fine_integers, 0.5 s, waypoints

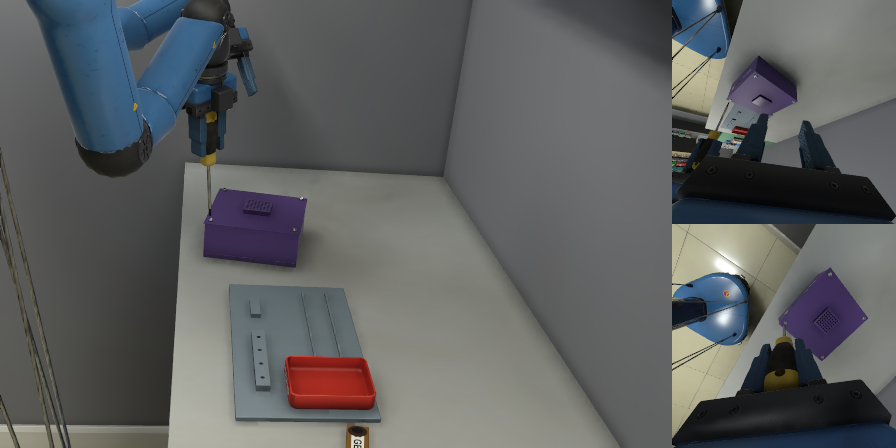R 426 109 222, 10 9 -99, 93 34 13, 31. L 588 329 247, 11 -59 -80, 99 7 9, 44. Base. Camera -185 -1236 735, 51 76 -40, 85 -51 11
42603,10893,22241,17742,25409,2034,3145,58776,32911,24671,17834,18572,-4919,4420,0,0,0

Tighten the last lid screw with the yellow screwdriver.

42541,10750,21263,8208,29506,1780,0,58781,32898,24662,17834,18573,-4919,4420,3,8,1
